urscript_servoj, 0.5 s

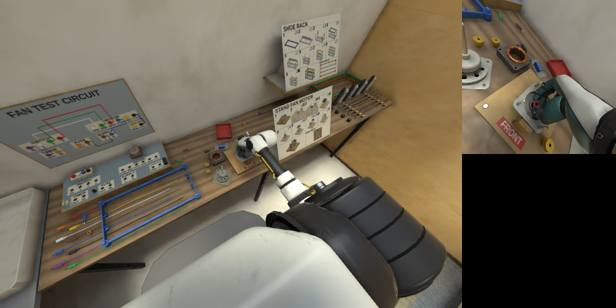R joints 3 24 92 36 -60 -19, 457 -340 844, 0 0 -100, 95 30 0, 13, tips 15 32 124, 24 61 125, 6 60 125, -10 40 66, -21 39 59. Torso joints 459. Base. Head -29 55. Camera 53 -37 1553, 50 -28 -82, -49 -87 0
servoj([0.0530, 0.4222, 1.6046, 0.6274, -1.0413, -0.3393])
rq_move(221)
set_thumb([0.015, 0.032, 0.124])
set_index([0.024, 0.061, 0.125])
set_middle([0.006, 0.060, 0.125])
set_ring([-0.010, 0.040, 0.066])
set_little([-0.021, 0.039, 0.059])
set_torso([0.459])
set_base([0.000, 0.000, 0.0000])
set_head([-0.5074, 0.9578])

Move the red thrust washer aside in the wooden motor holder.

servoj([0.0275, 0.4660, 1.7106, 0.6371, -1.1046, -0.2694])
rq_move(255)
set_thumb([0.016, 0.043, 0.121])
set_index([0.023, 0.055, 0.123])
set_middle([0.006, 0.056, 0.124])
set_ring([-0.010, 0.040, 0.060])
set_little([-0.020, 0.039, 0.054])
set_base([0.000, 0.000, -0.0003])
